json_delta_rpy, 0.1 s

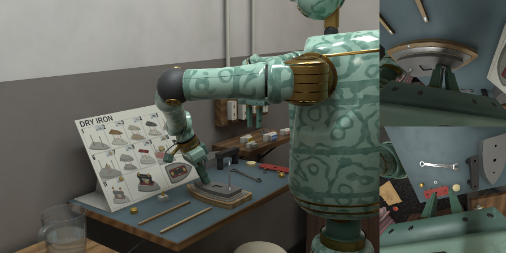R 377 -248 182, 0 1 -100, 98 -20 -1, 28. L 428 41 52, -26 -30 -92, 77 -64 -1, 12. Base. Camera -249 1285 525, 49 -84 -21, -87 -50 -3

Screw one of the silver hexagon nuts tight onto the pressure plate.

{"left": {"grip": 0.02}}
